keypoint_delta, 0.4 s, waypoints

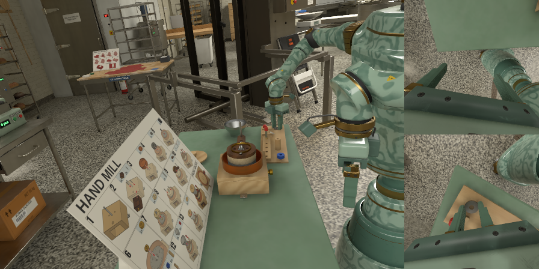R 287 576 1251, 0 100 0, 54 0 -84, 29. L 257 379 489, 0 100 0, 40 0 91, 108. Base. Camera 598, -6 41 91, 99 14 0

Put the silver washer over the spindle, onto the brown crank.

R496478494504501495498501506 L500500500 B500500500
